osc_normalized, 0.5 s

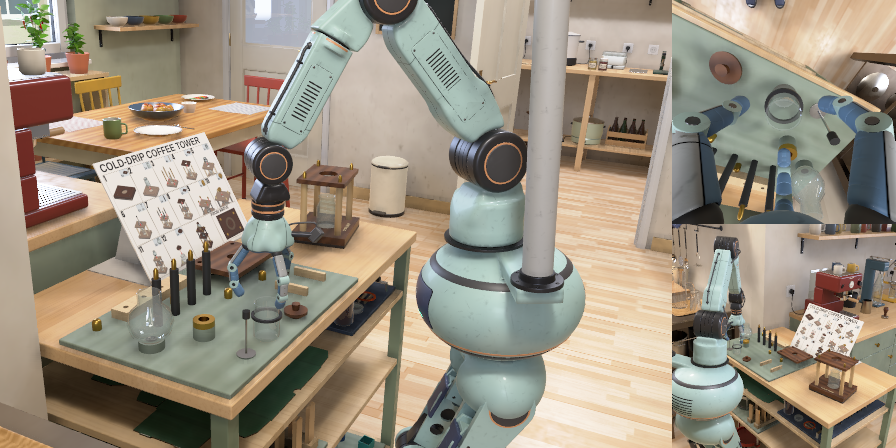R 398 135 112, -1 -1 -100, 48 88 -1, 87, tips 0 -51 147, 45 26 146, -44 26 147. Base. Camera 262 1290 657, 1 -94 -33, -100 -3 4

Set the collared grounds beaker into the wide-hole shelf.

[0.005, -0.003, -0.075, 0.000, 0.000, 0.000, 0.05, 0.000, 0.047, -0.007, -0.058, -0.033, -0.006, 0.052, -0.029, -0.006, 0.000, 0.000, 0.000]
